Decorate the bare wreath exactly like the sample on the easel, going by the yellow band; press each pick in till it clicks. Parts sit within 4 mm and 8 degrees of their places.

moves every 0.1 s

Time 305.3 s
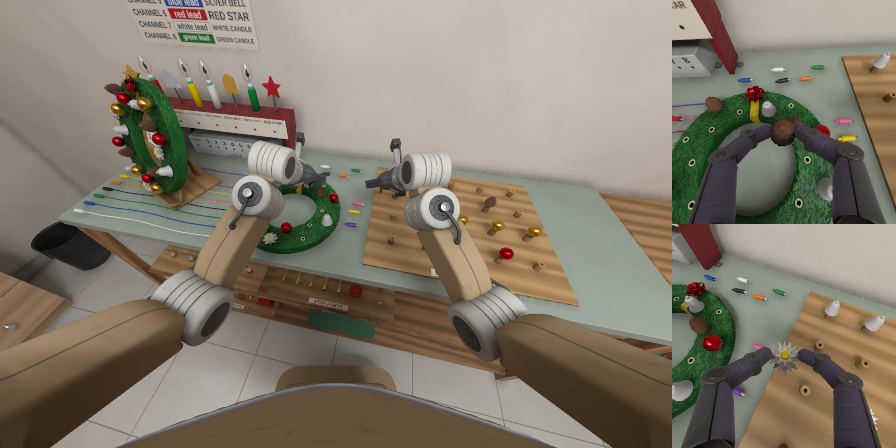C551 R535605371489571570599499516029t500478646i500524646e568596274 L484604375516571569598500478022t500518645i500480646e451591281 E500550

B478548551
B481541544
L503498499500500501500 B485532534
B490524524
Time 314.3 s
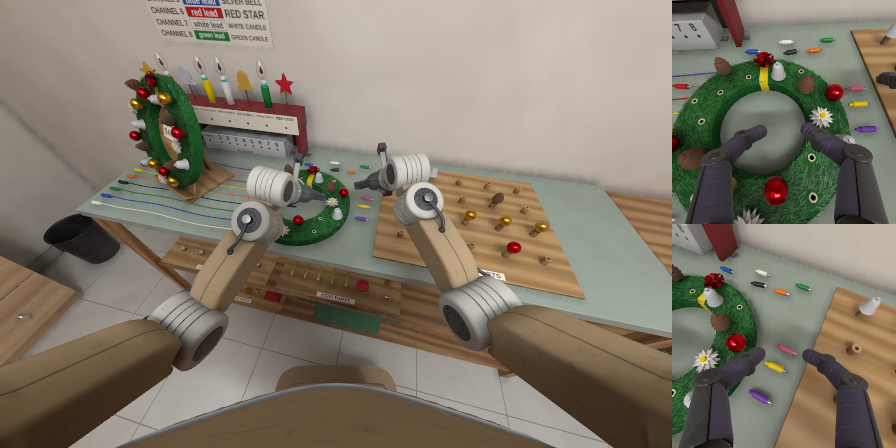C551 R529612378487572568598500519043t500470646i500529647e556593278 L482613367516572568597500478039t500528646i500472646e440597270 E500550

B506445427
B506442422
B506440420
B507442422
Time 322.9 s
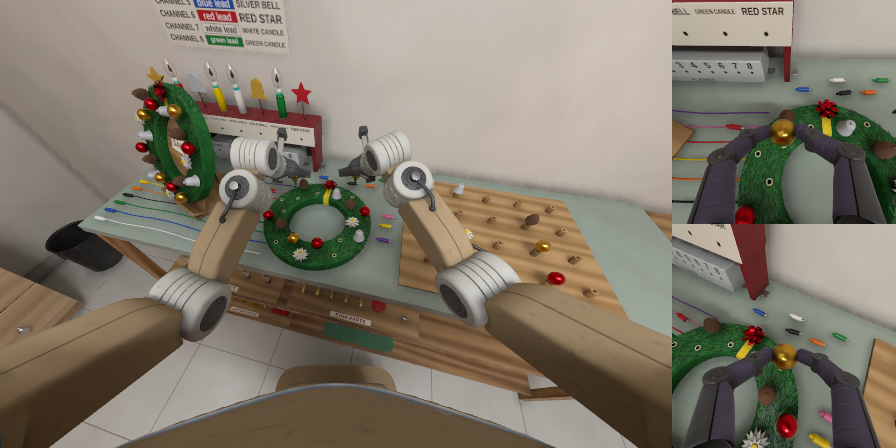C551 R518603381484571569597499523024t500480645i500521646e559585284 L473604379512571570599499483024t500519645i500479646e447590280 E500550

hold
hold
hold
hold
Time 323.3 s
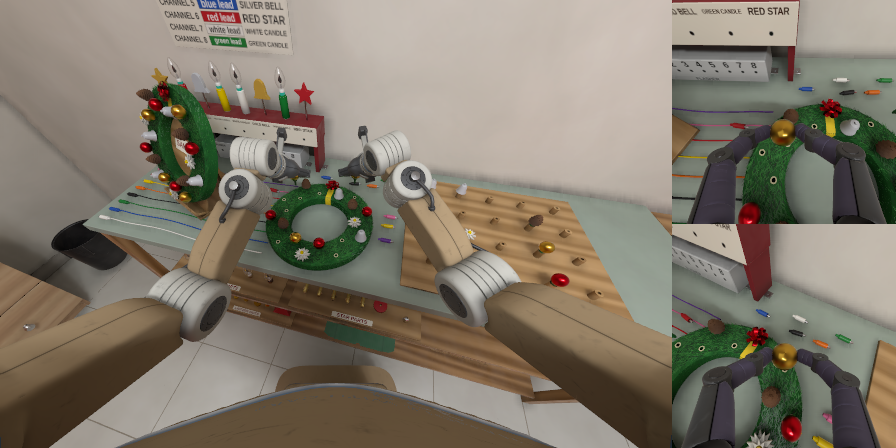C551 R517603381484571569597500523024t500480645i500521646e557585284 L472604380512571570599500483024t500519645i500479646e445590280 E500550

hold
hold
R501500499 L501500499
R503507499 L503506499
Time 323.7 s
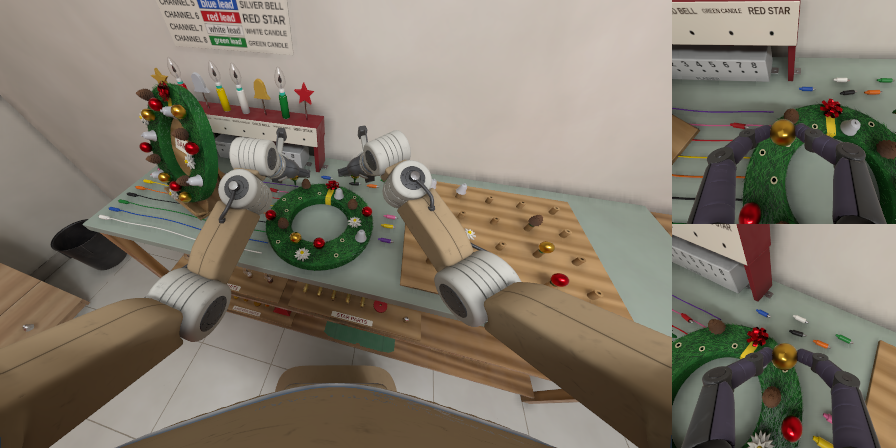C551 R517603381484571569597500523024t500480645i500521646e557585284 L472604380512571570599500483024t500519645i500479646e445591280 E500550

R504515499500501500500 L505514500
R504521499 L505520500
R503522499 L503522499
R501521498 L501521499
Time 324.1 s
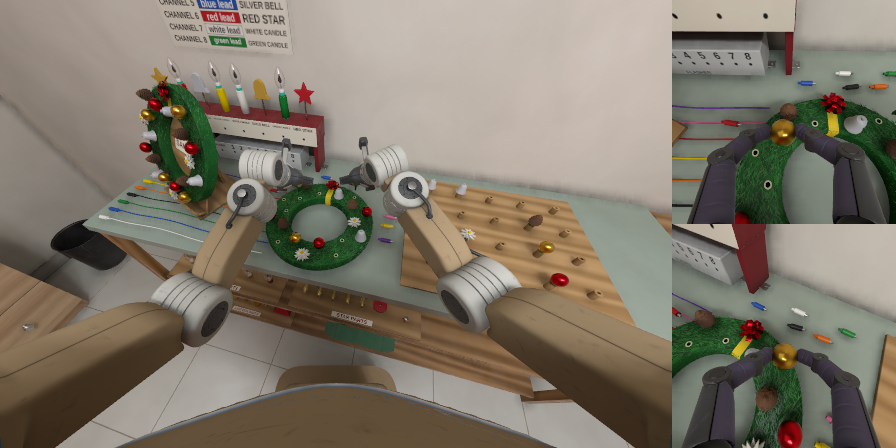C551 R518611381485571569598500522024t500480645i500521646e558587282 L474612380512571570599500484024t500519645i500479646e446592278 E500550

R500517498 L501517499
R500509499 L501509498
L500502498
hold
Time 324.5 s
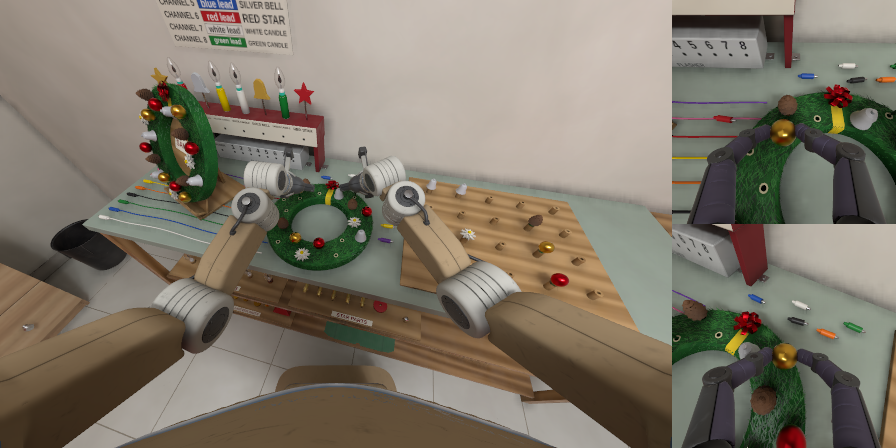C551 R518616381485571569598500522024t500480645i500521646e558589281 L474617380512571570599500483024t500519645i500479646e446593277 E500550

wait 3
R499498498
L499498499
hold
R500499499 L499499498
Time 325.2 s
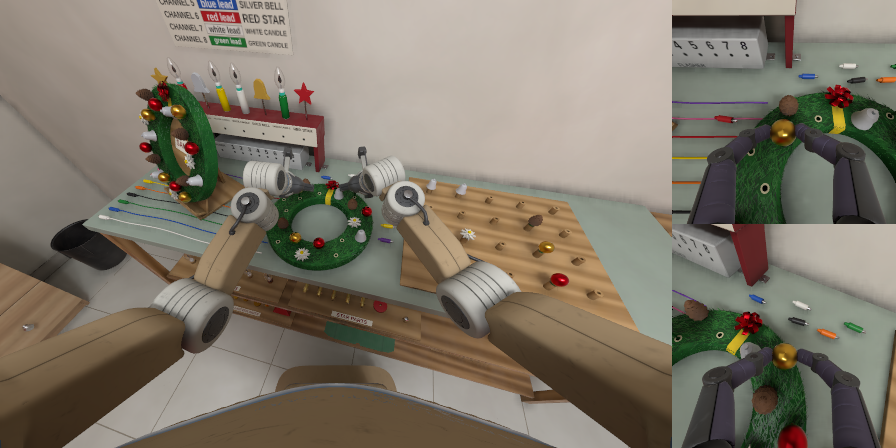C551 R518616381485571569598500522024t500480645i500521646e558589281 L474617380512571570599500483024t500519645i500479646e446593277 E500550

hold
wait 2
L500499499
R500500499 L500500499
R500501499 L500501499
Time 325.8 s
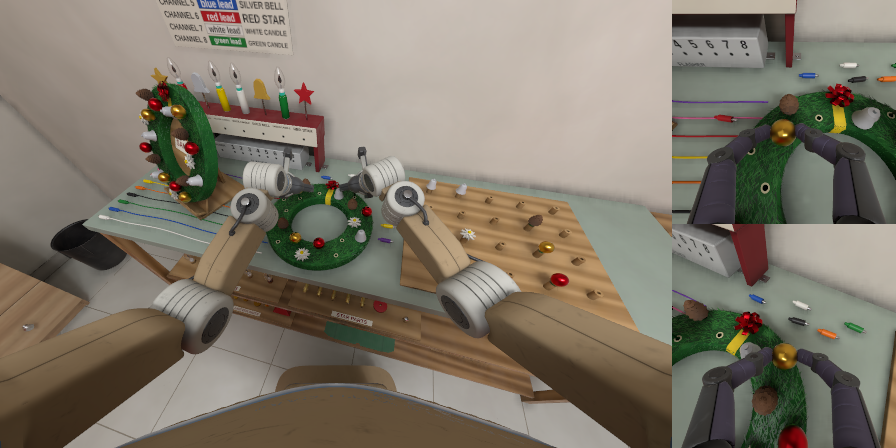C551 R518617381485571569598500522024t500480645i500521646e558589281 L474618380512571570599500483024t500519645i500479646e446594277 E500550

R500502498 L500502499
R501502498 L500502498
R501502499 L500502498
R501502499 L500501499
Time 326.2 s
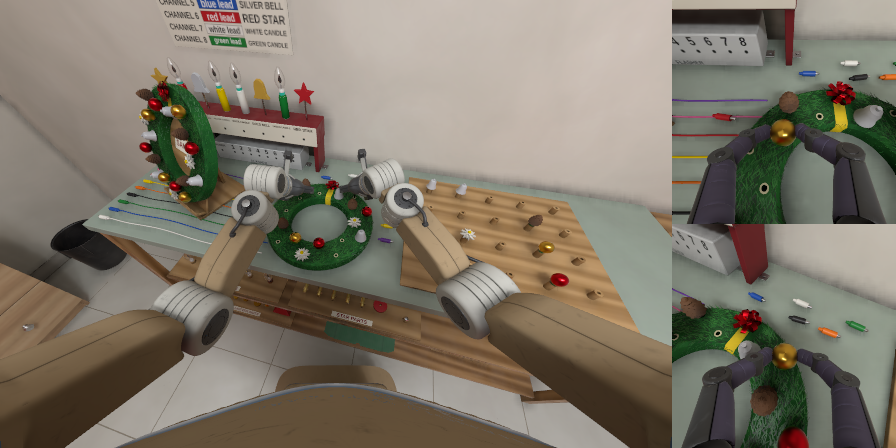C551 R518618381485571569598500522024t500480645i500521646e558589281 L474619380512571570599500483024t500519645i500479646e446594276 E500550

L500501499
hold
hold
hold
R500501499 L500501499
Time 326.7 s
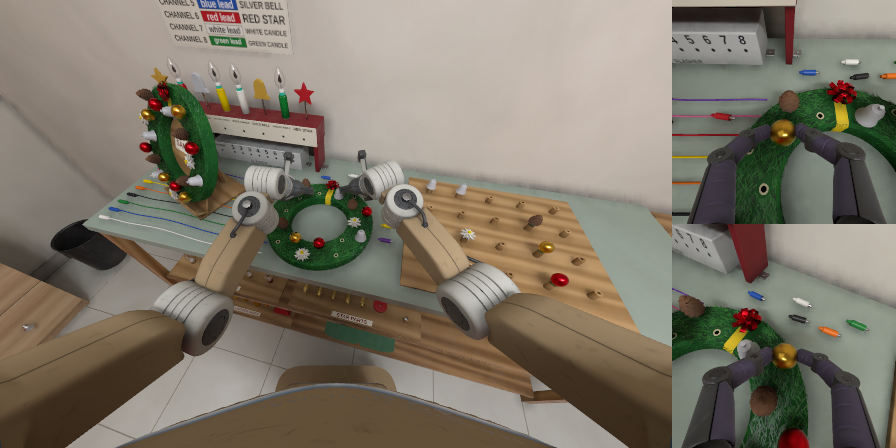C551 R518619381484571569598500522024t500480645i500521646e558589281 L474620380512571570599500483024t500519645i500479646e446594276 E500550

R500506499 L500506499
R500510498 L500510499
R500512498 L500511498
R501511499 L500510498
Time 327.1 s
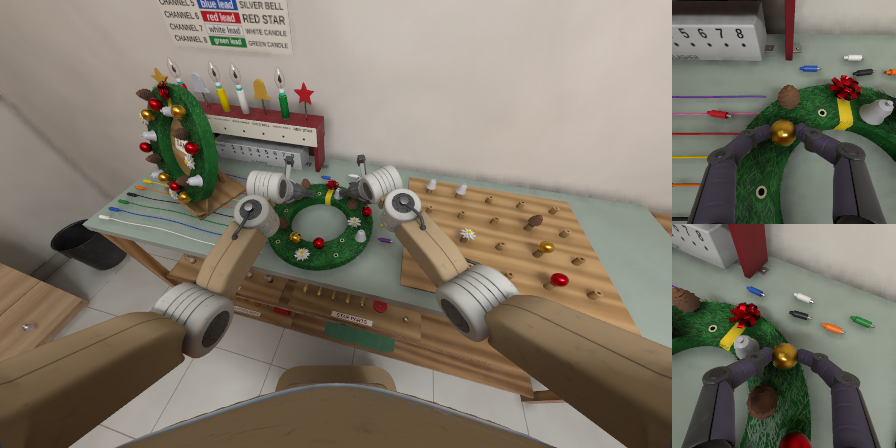C551 R518622381484570569598500522024t500481645i500521646e558590281 L474623380512570570599500483024t500519645i500479645e446595276 E500550

R501510498 L500510498
R501510499 L499510499
R501510499 L499510499
hold
